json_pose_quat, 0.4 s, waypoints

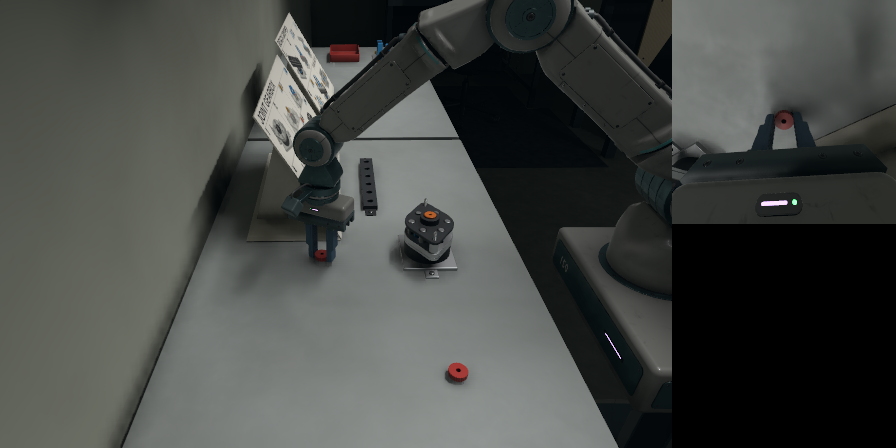R 621 -81 22, 0 1 -100, 91 -40 0, 26. Camera 572 650 563, 2 -84 -55, -100 -2 -1
{"arm": {"position": [0.621, -0.081, 0.022], "rotation": [0.003, -0.838, -0.546, -0.005], "gripper": 0.026}}

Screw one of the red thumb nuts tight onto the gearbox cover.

{"arm": {"position": [0.607, -0.087, 0.102], "rotation": [0.002, -0.838, -0.546, -0.006], "gripper": 0.016}}
